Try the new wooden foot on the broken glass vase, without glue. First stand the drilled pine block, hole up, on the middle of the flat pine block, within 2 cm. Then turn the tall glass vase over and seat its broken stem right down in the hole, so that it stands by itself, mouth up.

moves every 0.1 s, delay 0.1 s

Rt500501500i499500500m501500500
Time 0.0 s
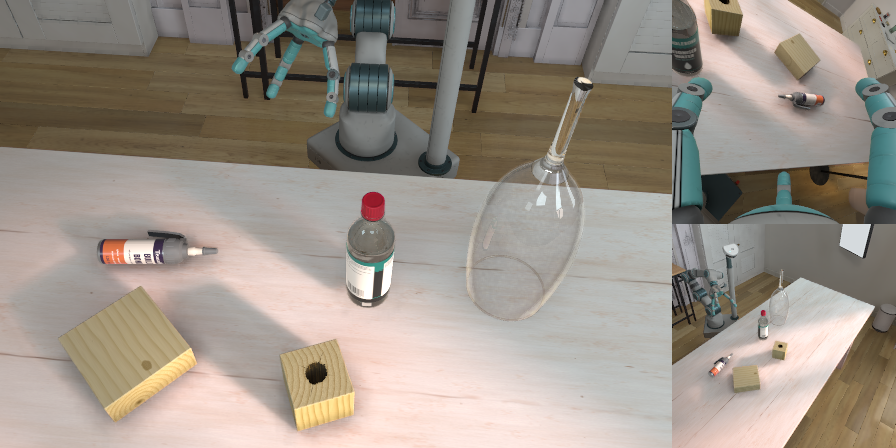C552 R473689484459561432411491546185t500394679i591553679m409553679e525690627

R499501498t500512500i490494500m510494500
R498503494500499499500
R496506486501499498500t500510499i491495499m509495499
R493510478502498497500t500507499i493496499m507496499
R490514468502497497500t500506500i497498500m503498500
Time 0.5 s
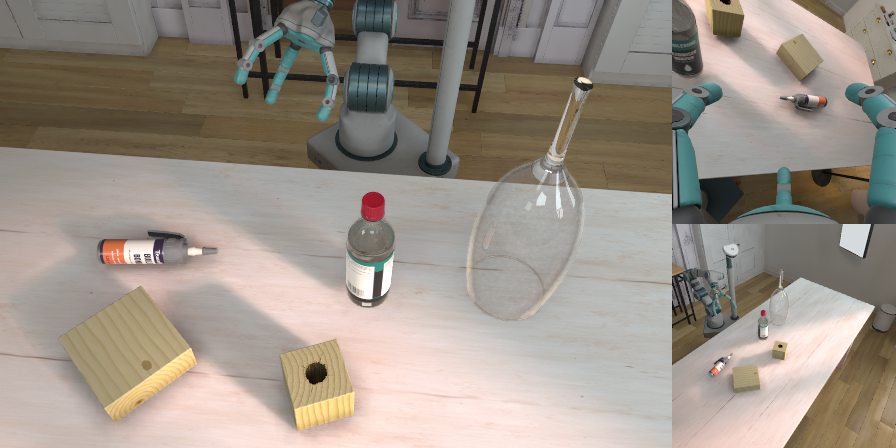C552 R472691480461563432411493544166t500407679i580546679m420546679e528688625

R488517461502497496500t500500501
R488518456503496495500t500505502i486492502m514492502
R488518453503495494500t500501500i498499500m502499500
R489518451503495494500t500508501i489494501m511494501
R491516451502496494500t500499499i506503499m494503499
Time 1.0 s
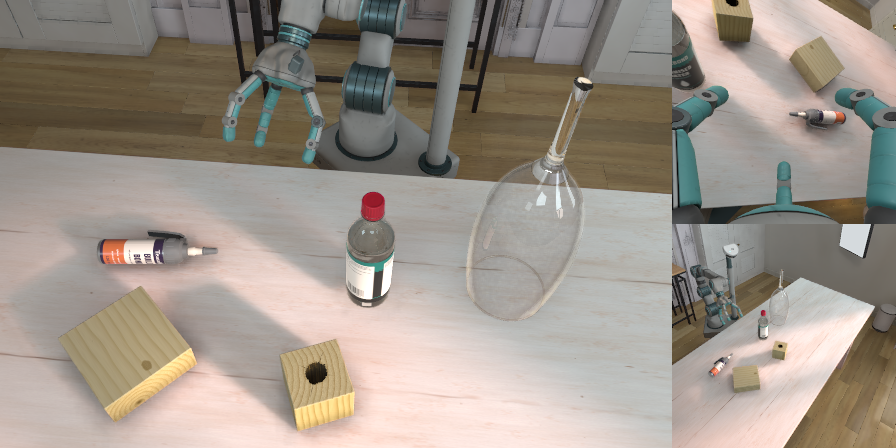C552 R466701457473570434407499537148t500413680i571541680m429541680e531672601

R494516451502496494500
R495516450503495494500
R497516450503495494500
R500516450502495494500
R503516450502495494500
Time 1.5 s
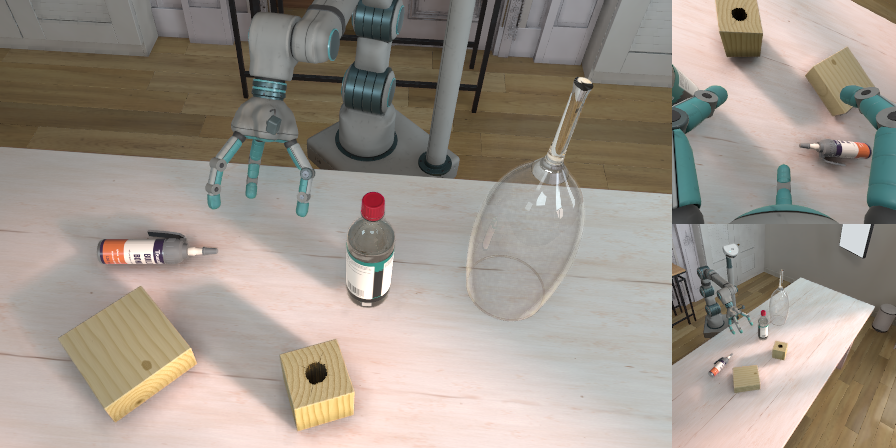C552 R463710429487576437405508530155t500412679i576543679m424543679e523663571

R506517451503495494500
R510519453503495493500
R513520454502495493500
R517522456502495494500
R521523459503495494500
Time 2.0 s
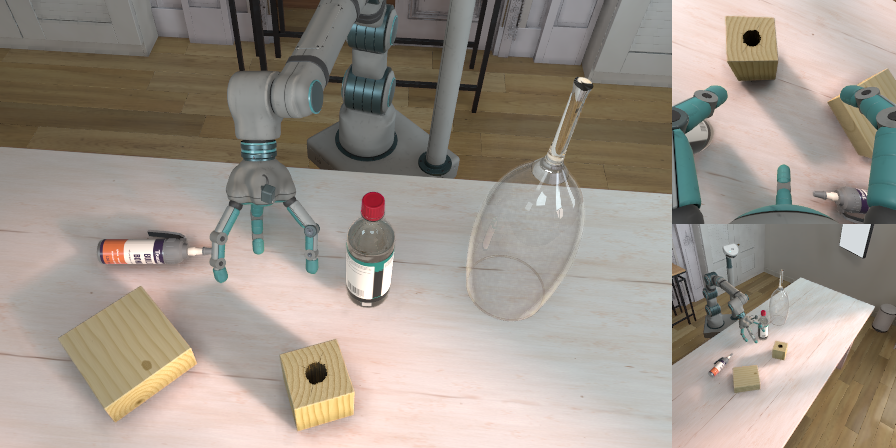C552 R468721403502581441404518522155t500412679i576543679m424543679e514665543

R523524462503495494500
R525525466502496494500
R524523471501497495500
R521519478500498497500
R516514485500499498500
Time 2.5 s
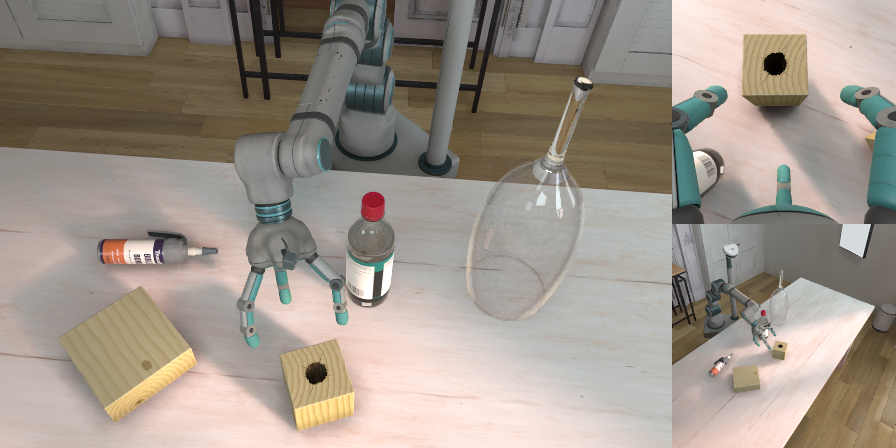C552 R481734384514583446405527516155t500412679i576543679m424543679e511672522

R510509491500499499500
R505505495
hold
hold
hold
hold
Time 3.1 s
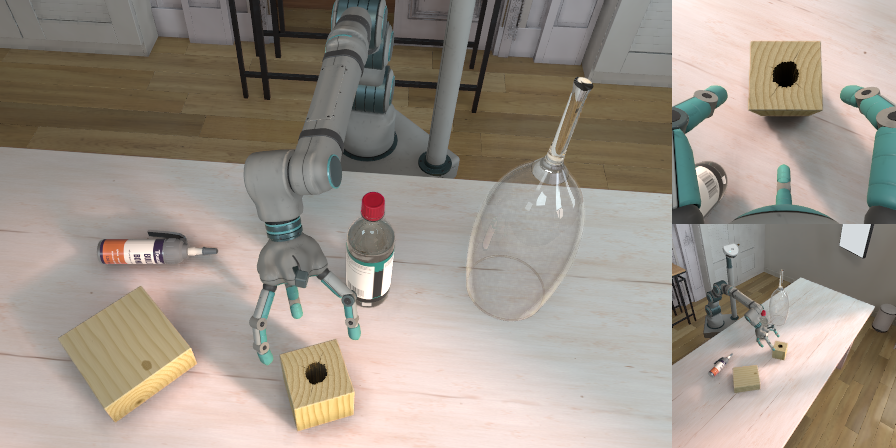C552 R485738380516583447405528515155t500412679i576543679m424543679e511674518

R501502498t500508500i495497500m505497500
R501506496i491495500m509495500
R502512492i496498500m504498500
R503515488t500501500i496498500m504498500
R504517486i498499500m502499500
R503516485t500501500
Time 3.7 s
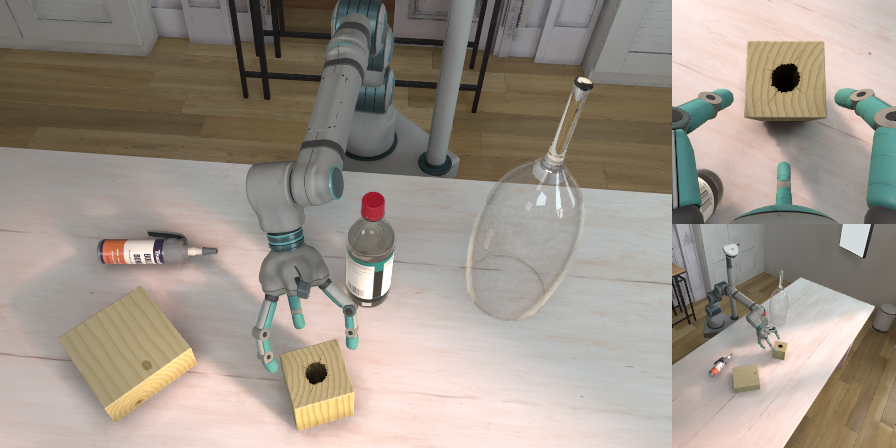C552 R486742377516583447405528515141t500420679i570540679m430540679e511676515

R503513486t500503500
R504509488t500507500i491495500m509495500
R503504491t500502500i499500500m501500500
R502503495t500507500i489494500m511494500
Rt500498500i504502500m496502500
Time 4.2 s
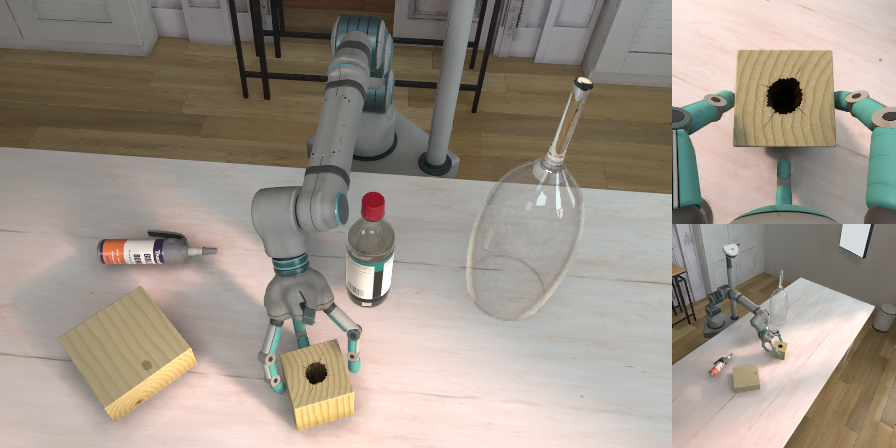C552 R488749370516583447405528515128t500425679i563536679m437536679e511681508

hold
Ri507504500
Ri503502500
Rt500508500i495497500m505498500
Rt500514500i491495500m510495500
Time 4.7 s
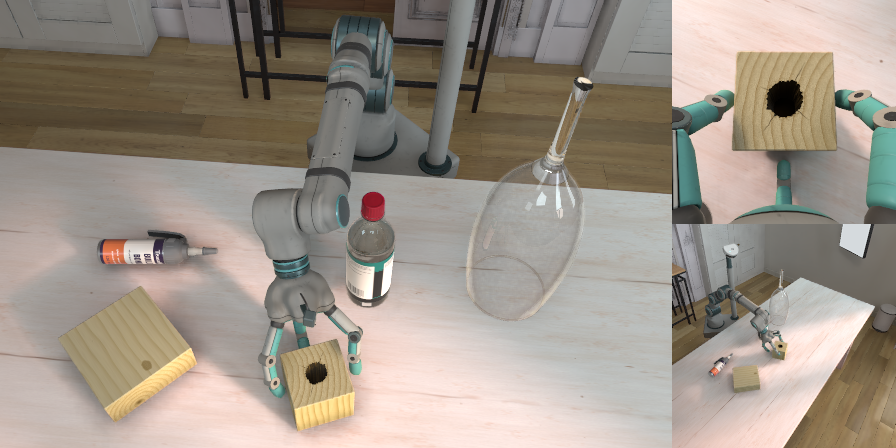C552 R488749369516583447405528515135t500423679i567539679m433538679e511681508

Ri491495500m510495500
Ri490495500m510494500
Rt500492500i501500500m510494500
Rt500499500i500499500m500499500
Rt500514498i485490498m513492497
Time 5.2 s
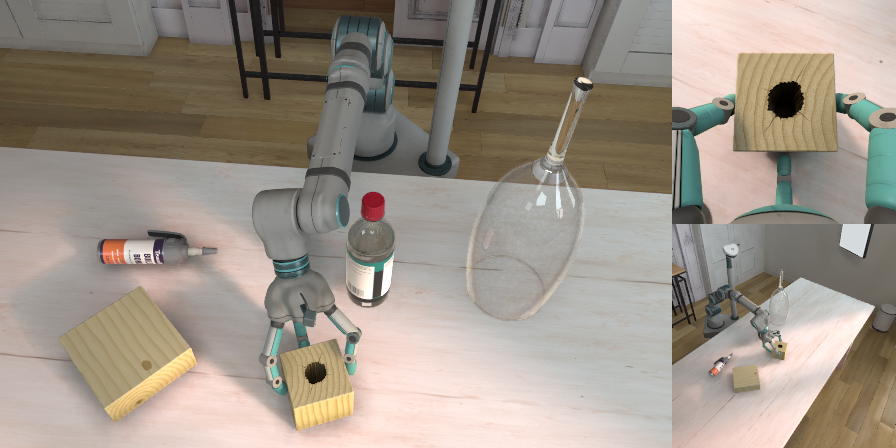C552 R488749369516583447405528515114t500432679i560536679m446531679e511681508

Rt500530495i466480492m528484491
Rt500538491i455473485m540477484
Rt500535492i458470486m529484488
R500501500t500540489i455464482m526486488
Ri456464482m525487489
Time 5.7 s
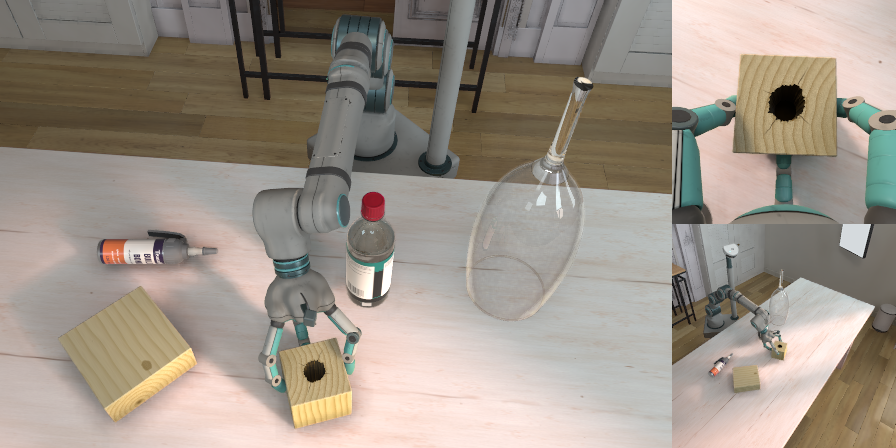C552 R488748370515583447405527515094t500436679i555538678m466519674e511681508

Ri456463482m524487489
hold
Ri457463483m523488490
Ri458462483
R500499500
R499494499499501499500
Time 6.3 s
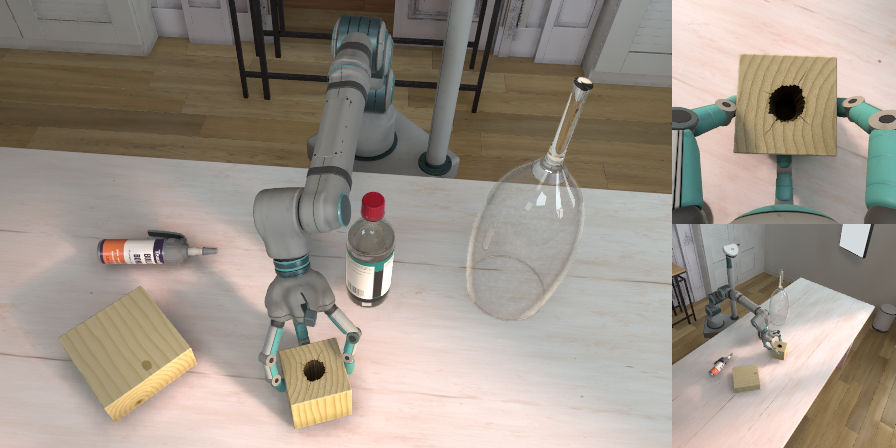C552 R488748370515584447405527515092t500436679i555538678m468519674e511681508

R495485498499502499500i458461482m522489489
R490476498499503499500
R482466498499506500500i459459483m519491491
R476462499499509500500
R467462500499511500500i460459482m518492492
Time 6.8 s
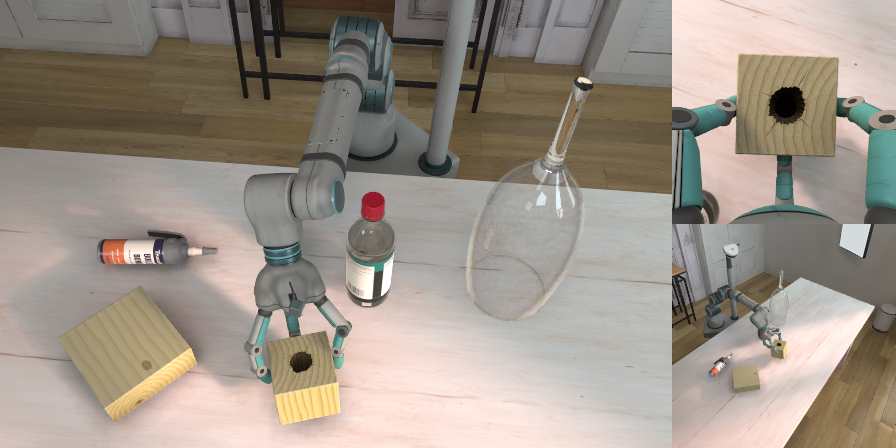C552 R482737369511583446406527522090t500437679i555538679m471518674e510681507

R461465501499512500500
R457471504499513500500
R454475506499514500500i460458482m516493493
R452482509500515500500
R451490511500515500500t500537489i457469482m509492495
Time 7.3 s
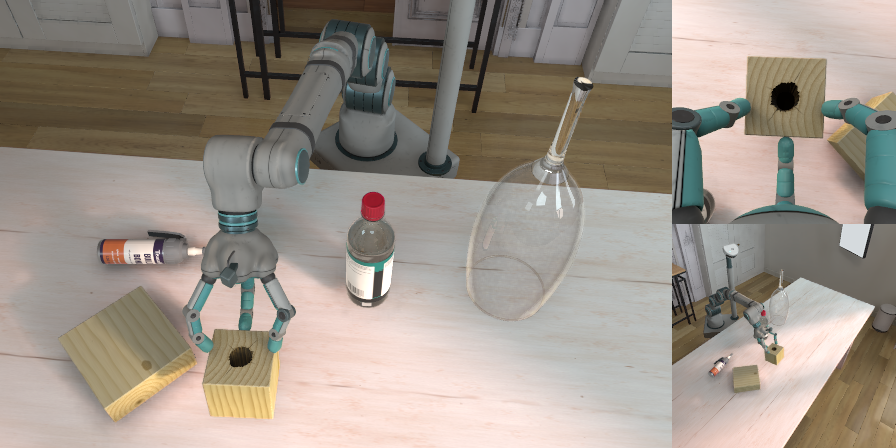C552 R459720371498583444415528544043t500462673i533513672m485512668e505682506

R450497512500515500500t500475509i522523512m467516512
R452499513500515501500i530528516m465517512
R470502509501509501500
R490501503500503501500t500493500
R500501500t500499500
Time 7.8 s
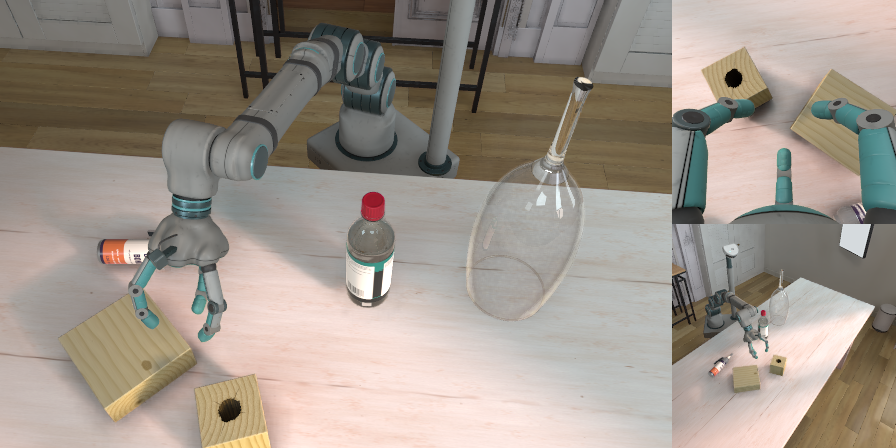C552 R437719377486583446427528562086t500446679i545526678m455526678e499684505

Rt500500499
hold
R500500500t500497500i502501500m498501500
R501501499500499500500t500485500i512507500m488507500
R503503498500498501500t500474500i522513500m478513500
R506507495500495501500i520511500
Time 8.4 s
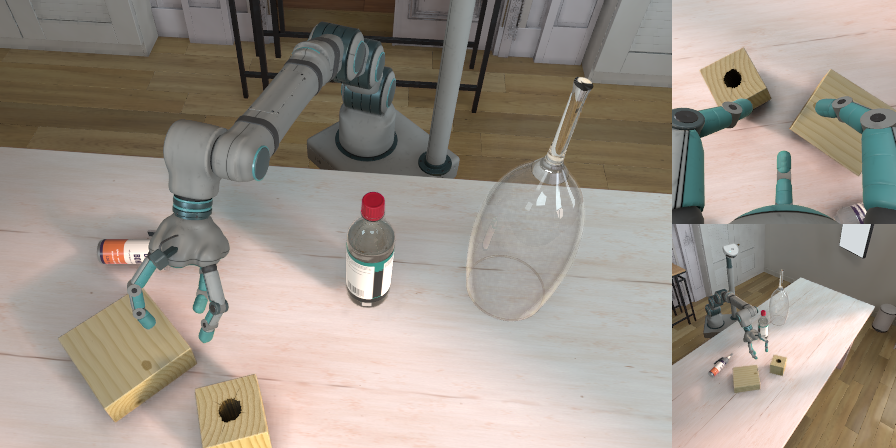C552 R437720377486583446427528562096t500442679i550529679m450529679e499684505

R510511492501492502500
R513516488501489503500
R516519486501486504500
R517521485500484504500
R518521485500484504500
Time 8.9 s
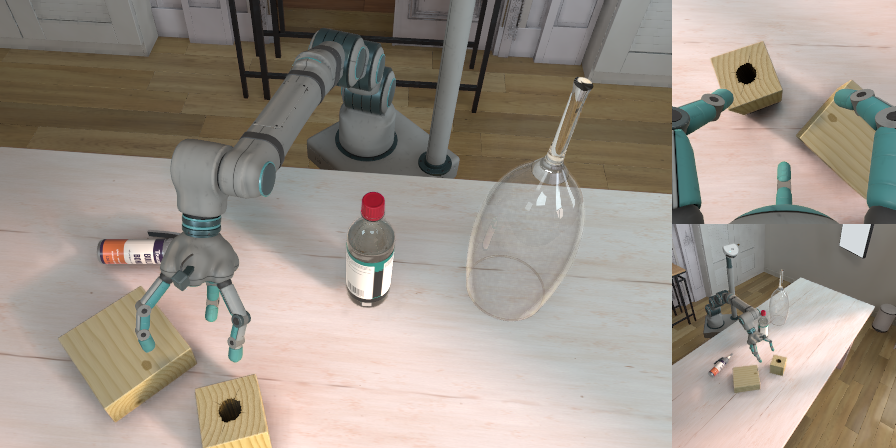C552 R443727371491583445416523549140t500420679i569540679m431540679e499686503

R515517487500486503500
R512514490500489503500
R508508493500492502500
R505504496500495501500
R502503498
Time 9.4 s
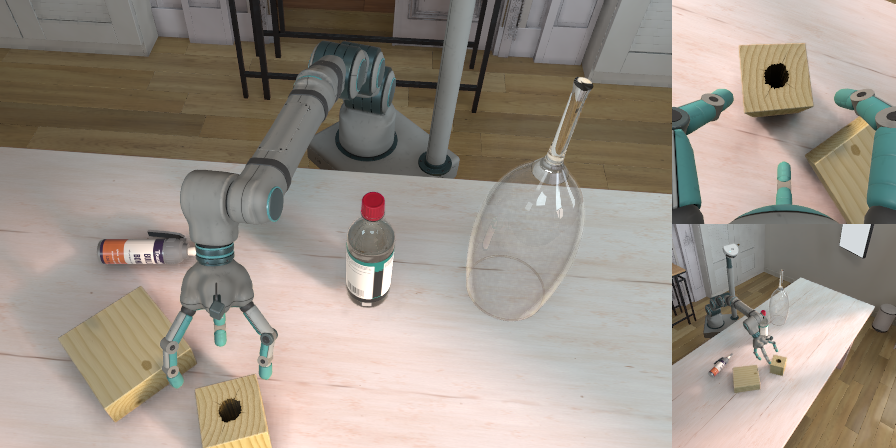C552 R451735365499583444405517527140t500420679i569540679m431540679e500690499

R500500499499499500500
hold
R500499501500500500500
R500500500t500502500i499499500m501499500
R500502499
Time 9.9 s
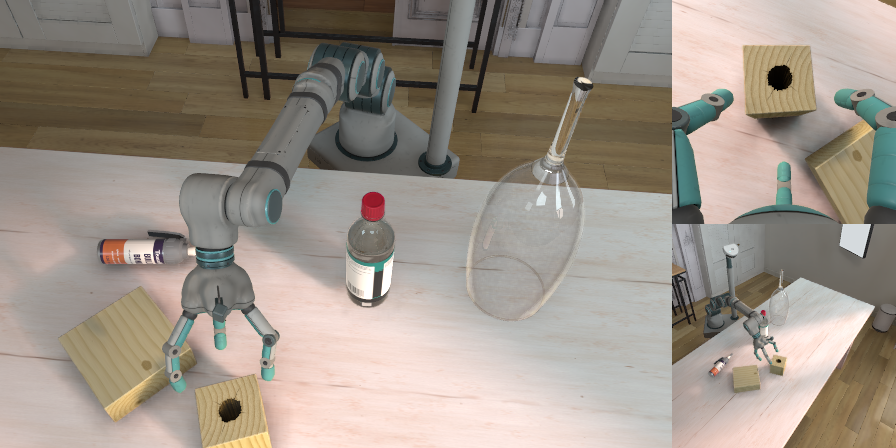C552 R451736364500583444405517525140t500420679i569540679m431540679e499691498

R501505497
R502510493i499500500
R503517489
R504520487
R504519486
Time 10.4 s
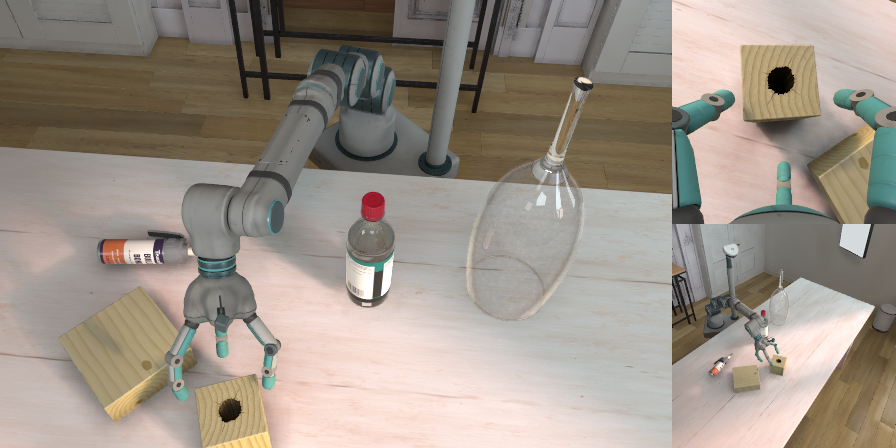C552 R452740361500583444405517525138t500422679i568539679m432539678e499693496

R504515486
R504512487
R503507490
R501504494
R500500497
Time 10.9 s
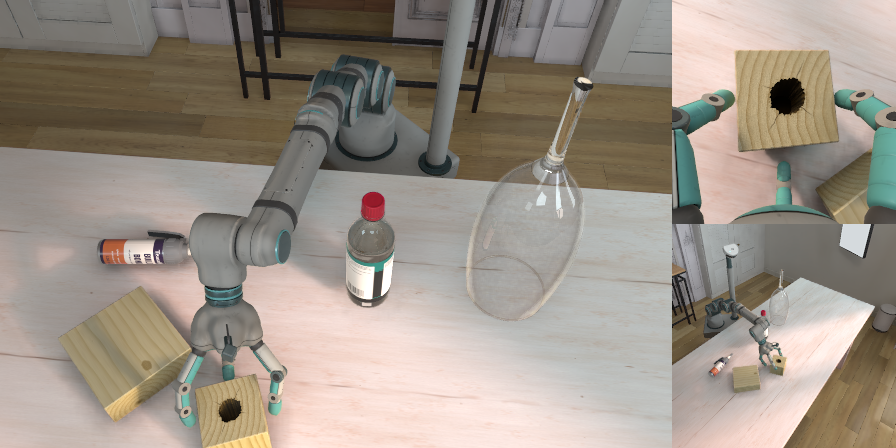C552 R454749354500583444405517525138t500422679i568539679m432539679e499701490

R500500499
hold
R500500500
Rt500502500i497498500m503498500
Rt500511500i489494500m511494500
Rt500511500i489494500m511494500
Rt500509500i489494500m511494500
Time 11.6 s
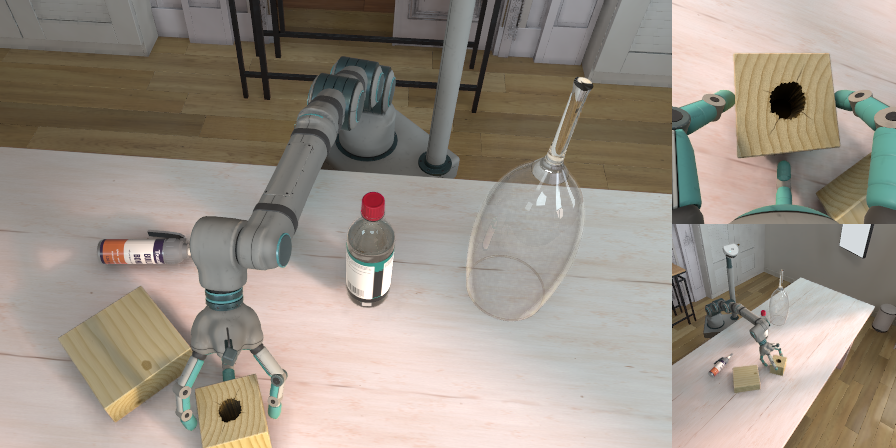C552 R454749353500583444405517525130t500425679i565537679m435537678e499702489

Rt500493500i501500500m511494500
Rt500495500i498498500m502499500
Rt500511499i481488497m517490497
Rt500529497i463478491m531482491
Rt500535494i456474486m539478485
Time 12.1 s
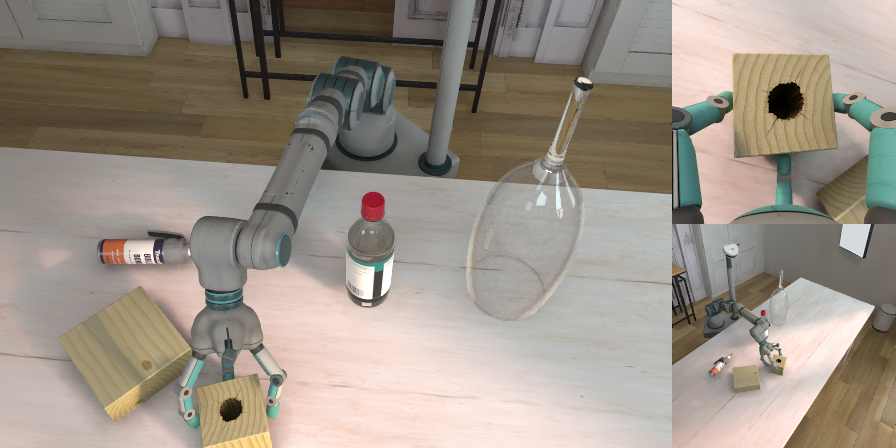C552 R454749353500583444405517525112t500428679i558534678m449530678e499702489

Ri461472487m526485489
Rt500541490i457467482m526485487
Ri458466482m526486488
Ri459465482
hold
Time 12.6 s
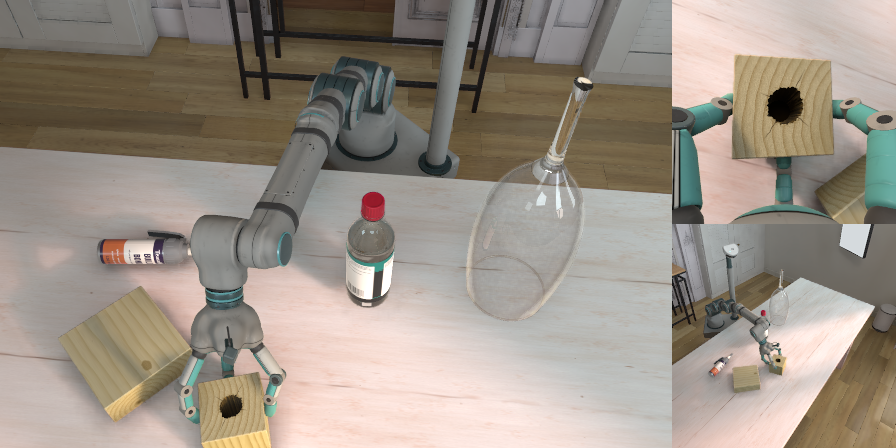C552 R454748354499583444404516525094t500431679i551536678m466520674e499702489

Rt500540491i460463482
hold
R500500499
R500497500i460462482m524486489
R500490502499501499500
R500480504499503499500i461461482m522488490
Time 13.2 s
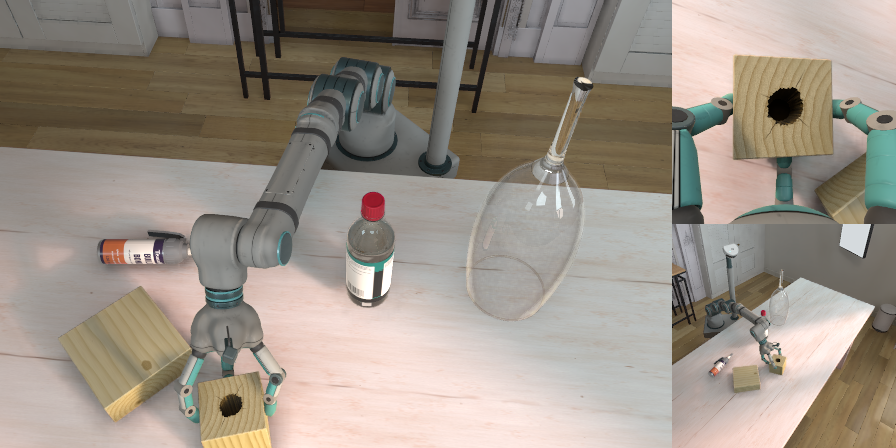C552 R454747354499583445405516525093t500431679i551536678m468519674e499702489

R497469508499504500500i462460482
R495461514499506500500i462459481m520490491
R489460520499509500500
R483462523499511500500i462458481m519490492
R476468524500511500500
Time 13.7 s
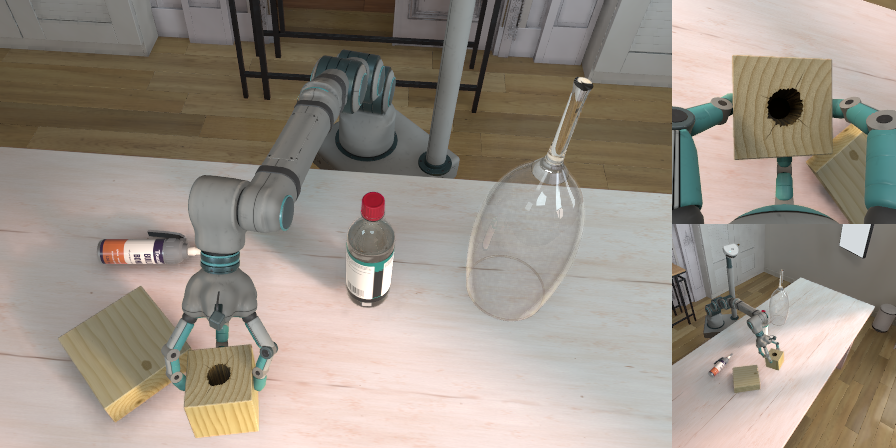C552 R450730361493583444408517537092t500431679i552535678m469518674e500695494

R470473525500511500500i462458481m518491492
R465479526500512500500
R461485525500512500500i462457480m517492492
R459494523500511500500
R457500522500511500500
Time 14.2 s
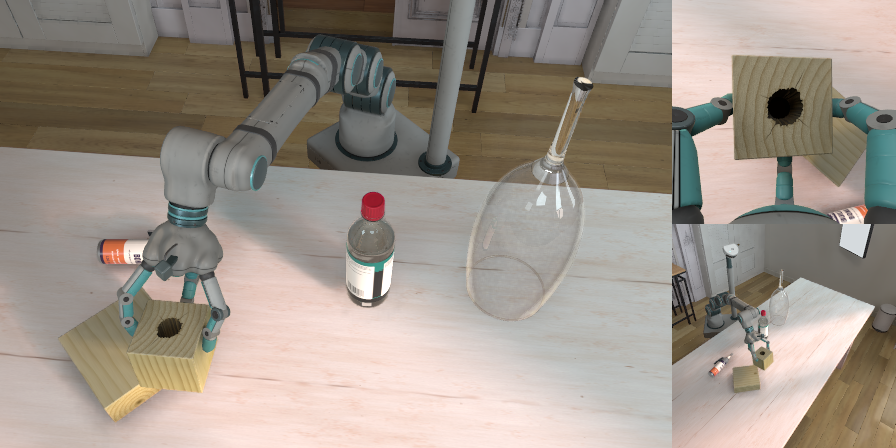C552 R431719375481583448419517556092t500431679i552535678m470519674e498688501

R458506521500511500500i463456480m515492493
R460510520499511501500
R466512517500509501500
R474512513500507500500i463455480m514493494
R482511509500505500500
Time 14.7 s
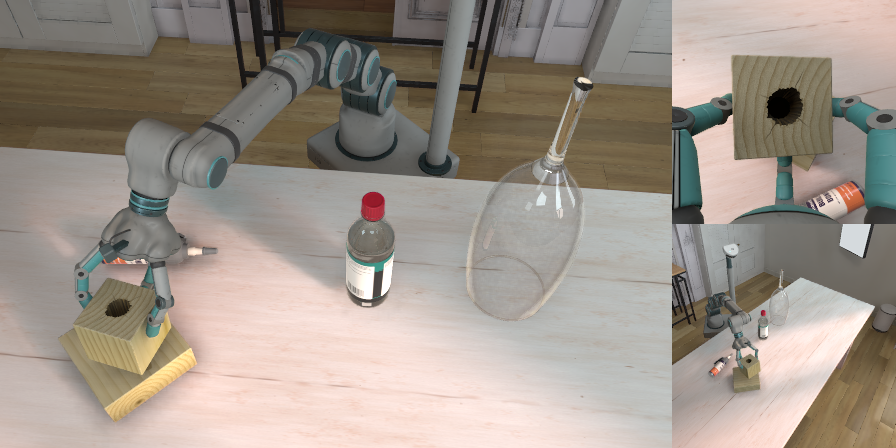C552 R410724386472583452431517570092t500431679i553534678m470519674e492687505

R489506506500503501500
R494501503499502501500i463455480m512494495
hold
hold
hold
hold
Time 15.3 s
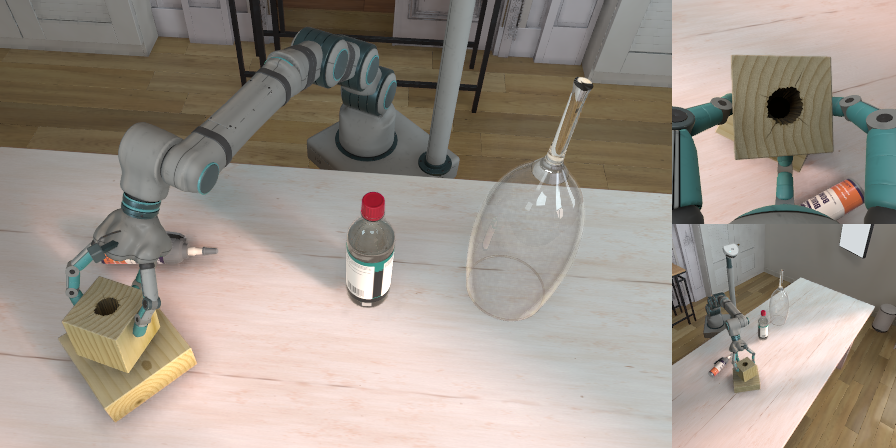C552 R406727388469583453434517573092t500431679i554534678m471519674e491687506

Rm511494496
R501498500
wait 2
Rm509494496
hold
R500499500500500500500
R499500500502500499500
R498502500504500499500
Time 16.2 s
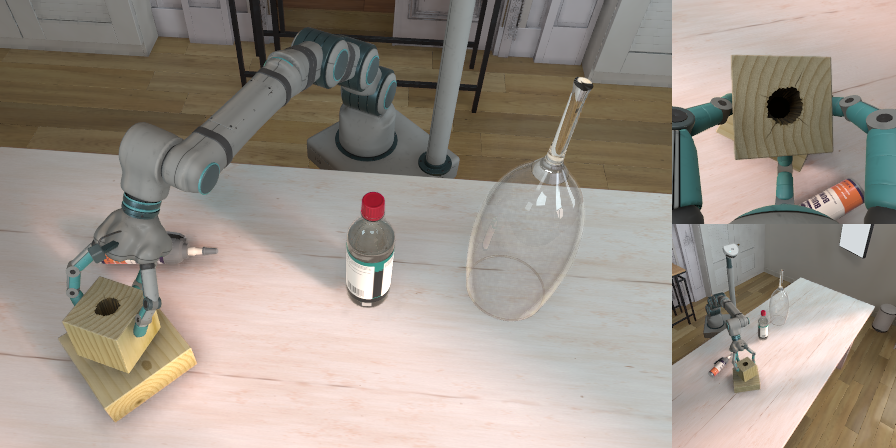C552 R406727388470583454434517573092t500431679i554534678m471519675e491687505

R497504499505500498500
R498505499506500497500
R498507500506500497500i462456480m508493497
R499507499504500498500
R499504500
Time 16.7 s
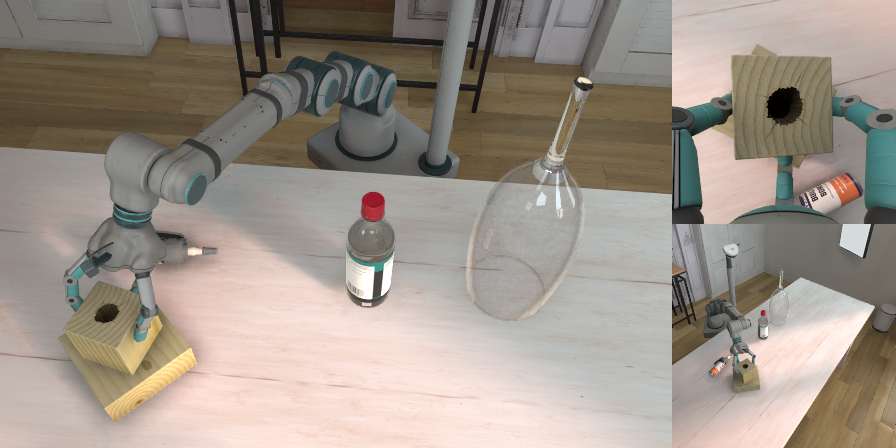C552 R405731388474589463434512574092t500431679i554534678m471519675e486698497

R500501500
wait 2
Rm507494497
hold
R500502500t501527496i471470490m504496498
Rt500506500i494492500m501499500
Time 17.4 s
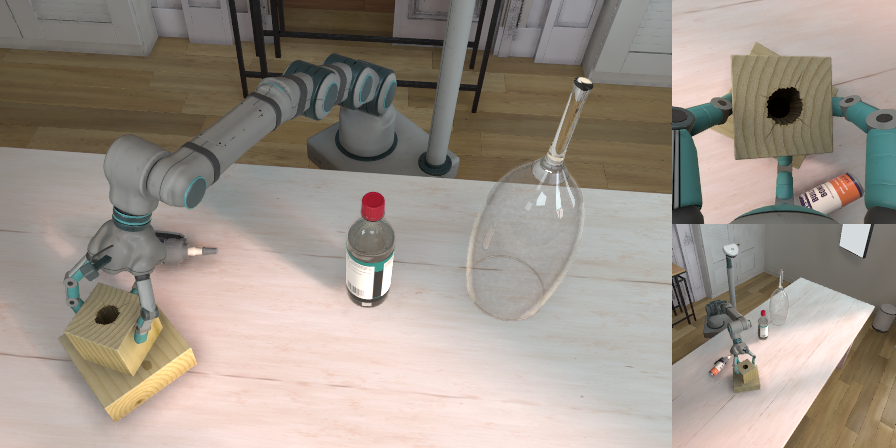C552 R405731388474589463434512575092t500431679i554534678m471519675e485700496

Rt500498500i501501500m499501500
Rt500497500i503502500m497502500
Rt500495500i505503500m491505501
Rt500486500i514506500m470517503
Rt500486500i512504500m468517503
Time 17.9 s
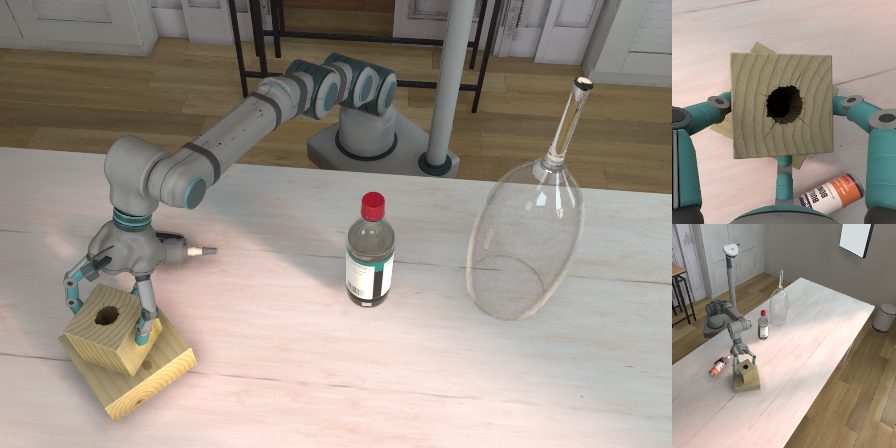C552 R405732388474589463434512575100t500426679i557536679m467520675e485699496

Rt500495500i506501500m475514502
R500499500t500505500m488506500
Rt500509500m495502500
Ri499499500
hold
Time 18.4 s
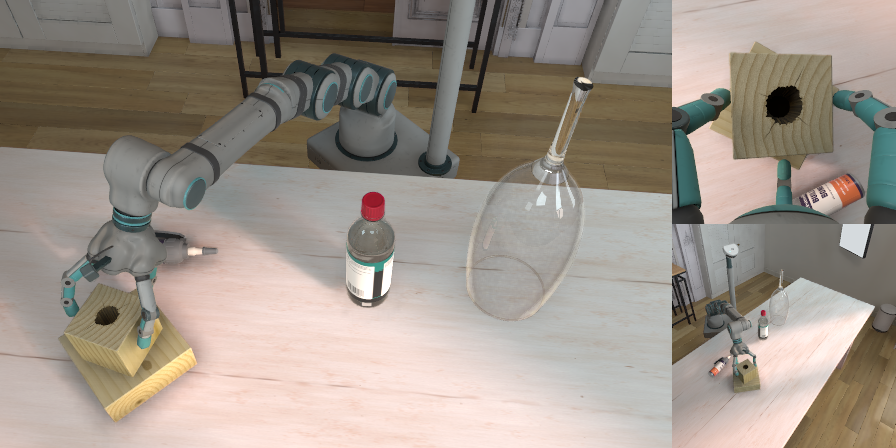C552 R405732388474589463434512575135t500420679i567539679m435538679e485700496

Rm499501500
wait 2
R501497503t500492500i507504500m492504500
R503493506t500480500i518510500m482510500
R506487511t500476501i522512501m479512501
R509483516i519510500m482511500
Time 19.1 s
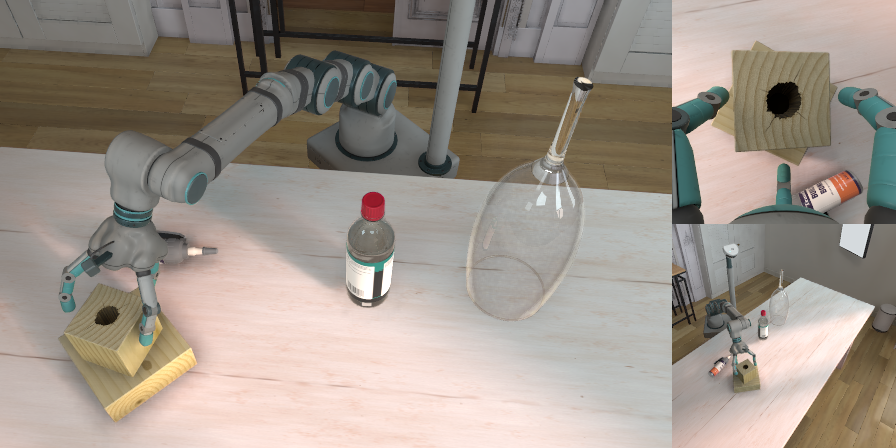C552 R406730389474589463434512575160t500410679i578545680m422545679e486697497

R513475521500500499500t500492500
R517472525499499498500t500493499
R522471527497498497500t500496499
R526471528496498495500
R531474528495497493500t500501500
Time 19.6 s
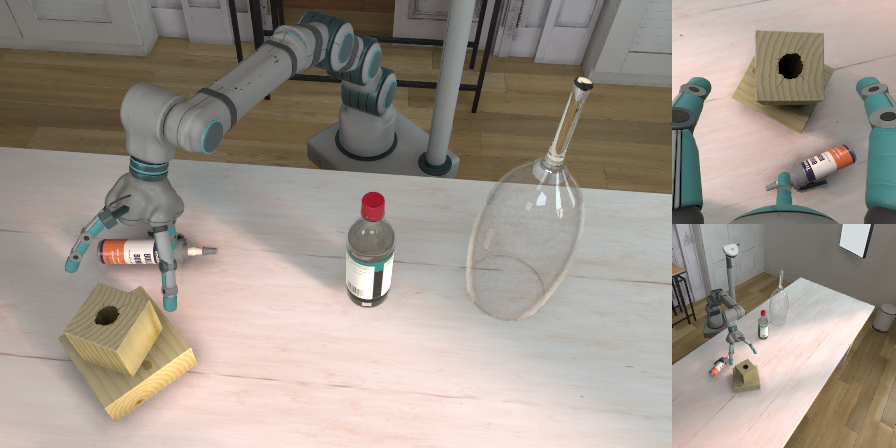C552 R415716402478588459434517573185t500393679i592553679m408553679e493682511

R535476528493496491500
R538477528493496491500
R539478528493495491500
R540480528493495491500
R540481528494496491500
